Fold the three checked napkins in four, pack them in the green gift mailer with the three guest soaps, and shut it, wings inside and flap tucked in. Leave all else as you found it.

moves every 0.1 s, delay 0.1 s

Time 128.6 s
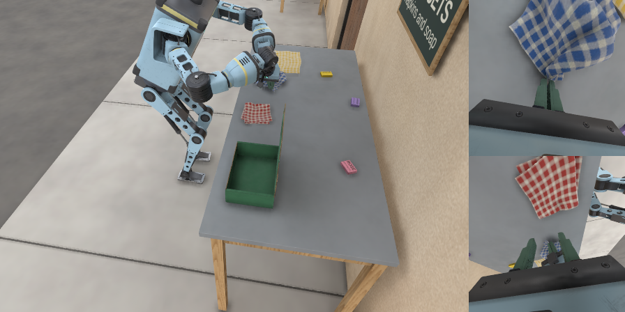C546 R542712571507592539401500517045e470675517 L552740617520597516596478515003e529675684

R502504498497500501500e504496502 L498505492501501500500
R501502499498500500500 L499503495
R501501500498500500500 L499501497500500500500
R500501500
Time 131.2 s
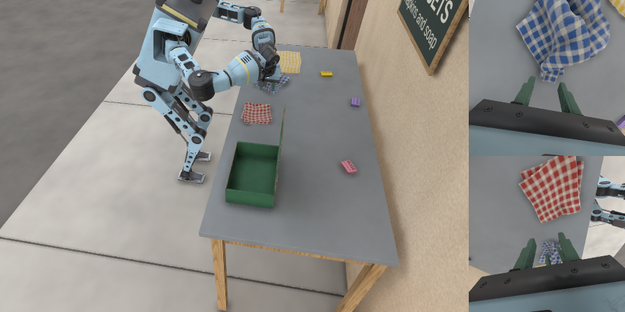C546 R543713570506594534401500517045e472674518 L551731612517597514597481512046e528670680

L501482509497504505500
L501481511496504505503
L501481513496503505500
L502481515497503505503
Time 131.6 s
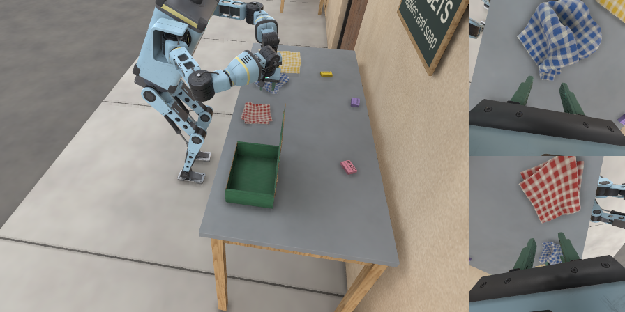C546 R543713570506594534401500517045e472674518 L551722616510599508599489508053e531667688

L502481517497503505500
L503481519497503505504
L503481521497503505500
L502485517498503504500
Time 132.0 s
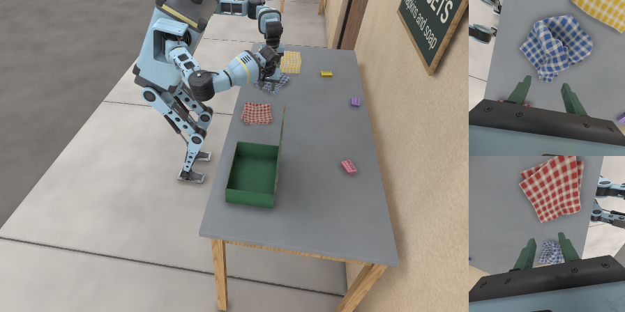C546 R543713570506594534401500517045e472674518 L552714623503600502600496503060e534665698

L501493508
hold
hold
hold
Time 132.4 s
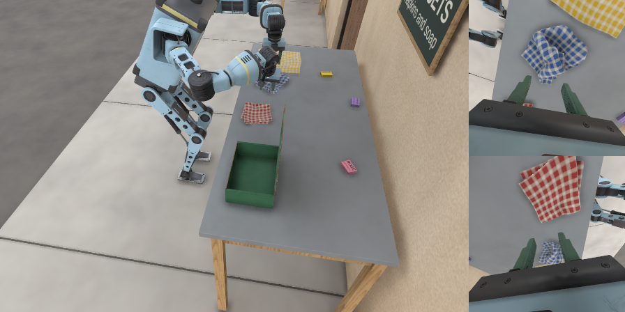C546 R543713570506594534401500517045e472674518 L553710628500600500600500500060e535664703

R500500503500502500500 L501501500500502500500
R499501505500504500500 L502501500500504500500e500497500
R498503510500507500500 L502502500500508500500e500497500
R497503514500510499497 L503502500499512500500
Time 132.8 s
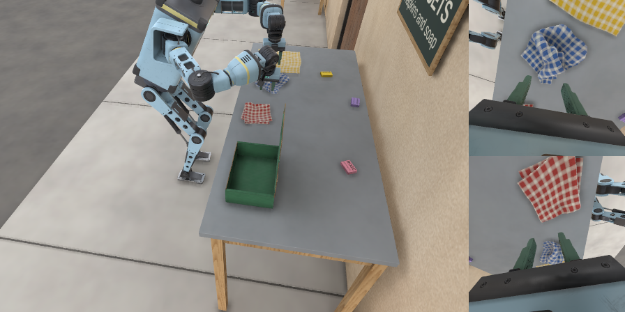C546 R543714571507594533402500519045e471674518 L553710628500600500600500497060e535663703

R496503518500513499500 L504503500499515500500
R496505520500515500500 L505504501500517500500
R496505520500515500500 L506504500500518500500
R496505520500515499500 L506504500500518500500
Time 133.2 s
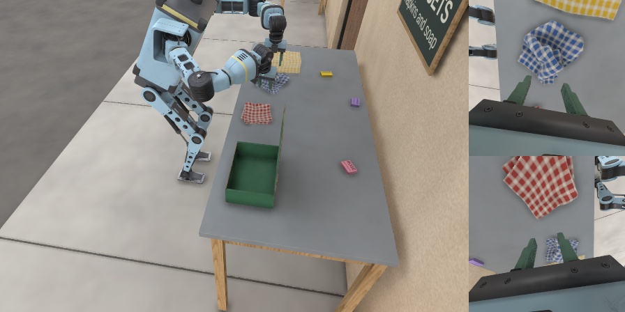C546 R541715579514594531407501538042e471675517 L555712628500600500597500476060e535664703

R496505521499515499500 L505504500500518500500
R496505521500515500497 L504504500500518500500
R496504520500515500500 L505504500500517500500
R496505520500515499500 L505504500500517500497
